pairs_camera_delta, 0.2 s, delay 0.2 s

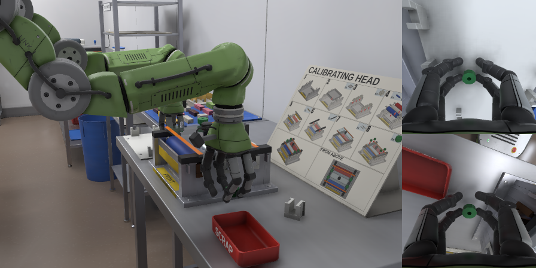R 53 117 846, 0 96 27, -63 -21 75, 22, tips 18 -19 146, 18 19 147, -18 20 147, -18 -20 147. L -92 20 1299, 0 96 27, -37 -25 89, 22, tips 19 19 147, 18 -19 147, -18 -19 147, -18 20 147. Base. Camera 381, 0 -96 -27

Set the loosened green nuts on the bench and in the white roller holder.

R: position x=+0 y=+34 z=+10 rotation rx=-0.1 ry=+17.1 rz=+4.4 grip=+12 thumb thumb_x=+0 thumb_y=-8 thumb_z=+0 index index_x=+0 index_y=+8 index_z=+0 middle middle_x=+0 middle_y=-3 middle_z=-3 ring ring_x=+0 ring_y=+2 ring_z=-3 | L: position x=+0 y=+1 z=+0 rotation rx=+0.0 ry=-0.1 rz=+0.0 grip=+12 thumb thumb_x=+0 thumb_y=+8 thumb_z=+0 index index_x=+0 index_y=-8 index_z=+0 middle middle_x=+0 middle_y=+2 middle_z=-3 ring ring_x=+0 ring_y=-4 ring_z=-3 | base forward=+0 left=+0 turn_left=+0.0
